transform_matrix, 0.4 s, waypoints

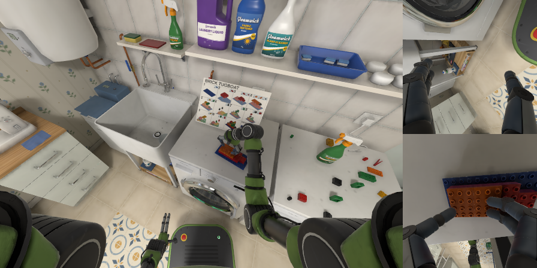R 553 -154 895, 5 6 -100, -58 -81 -8, 50, tips 0 -31 129, 12 36 136, -12 36 136. L 202 220 512, 72 0 -69, -69 0 -72, 126, tips 0 75 145, 12 -74 147, -12 -74 147. Base. Head 0 52. Camera 107 0 1595, 62 0 -78, 0 -100 0
right matrix: 0.815 -0.577 0.048 0.553 -0.579 -0.813 0.065 -0.154 0.002 -0.081 -0.997 0.895; gripper: 0.050; thumb: 0.000 -0.031 0.129; index: 0.012 0.036 0.136; middle: -0.012 0.036 0.136
left matrix: -0.001 -0.695 0.719 0.202 -1.000 0.002 0.001 0.220 -0.002 -0.719 -0.695 0.512; gripper: 0.126; thumb: 0.000 0.075 0.145; index: 0.012 -0.074 0.147; middle: -0.012 -0.074 0.147
base: 0.000 0.000 0.000
head: 0.001 0.899

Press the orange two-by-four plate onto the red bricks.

right matrix: 0.815 -0.577 0.052 0.553 -0.580 -0.812 0.070 -0.154 0.002 -0.087 -0.996 0.918; gripper: 0.045; index: 0.012 0.031 0.131; middle: -0.012 0.031 0.131
left matrix: 0.000 -0.694 0.720 0.202 -1.000 0.002 0.001 0.220 -0.003 -0.720 -0.694 0.512
